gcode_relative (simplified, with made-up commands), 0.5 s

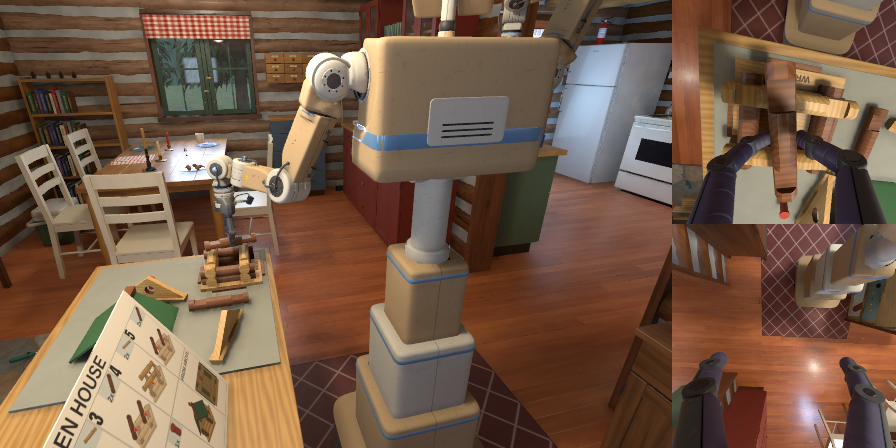R 284 -377 545, 0 0 -100, 0 100 0, 126, tips 0 -74 146, 0 74 147. L 255 559 118, -8 -1 -100, -98 -20 8, 24, tips 0 20 145, 0 -20 147. Base. Camera -862 482 635, 89 -22 -40, -24 -97 -1

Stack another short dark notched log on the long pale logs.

T1 G91 G1 X-0.3 Y0.2 Z0.2
T2 G91 G1 X43.3 Y10.0 Z-6.2 A-1.0 B2.7 C-9.7 S8.6
